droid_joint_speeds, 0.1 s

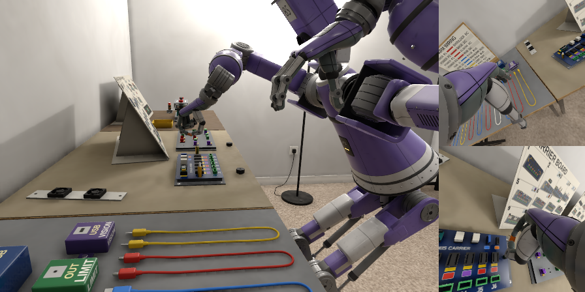R joints 152 30 -116 111 -108 82 -71, 555 -103 88, 0 -1 -100, 89 -45 0, 5, tips 18 32 106, 18 60 108, 6 44 67, -10 41 60. L joints 148 97 -61 127 100 -100 31, 348 368 259, 0 0 -100, -100 0 0, 96, tips 15 12 123, 21 -106 124, 4 -106 125, -13 -107 122. Torso joints 281. Base. Camera 567 865 317, -11 -96 -26, -99 11 1

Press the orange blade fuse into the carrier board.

[-0.19, 0.32, 0.26, 0.30, -0.27, -0.25, -0.57, 0.97, 0.000, 0.000, 0.000, 0.000, 0.000, 0.000, 0.000, 0.000, 0.000, 0.000, 0.000, 0.000, -0.02, 0.04, -0.03, 0.03, -0.01, 0.04, -0.01, 0.00, 0.000, 0.000, 0.000, 0.000, 0.000, 0.000, 0.000, 0.000, 0.000, 0.000, 0.000, 0.000, 0.014, 0.000, 0.000, 0.00]
